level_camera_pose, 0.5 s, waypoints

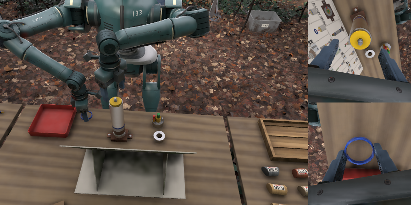R -288 830 694, 1 100 0, 22 0 -97, 52. L -125 589 603, 0 100 1, 58 -1 82, 76. Base. Camera 1633, 3 73 69, 100 -4 0
R428708423501600500522500403052 L469647401500600501558499582076 B500500500

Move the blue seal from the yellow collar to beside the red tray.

R428715423501600500522500403050
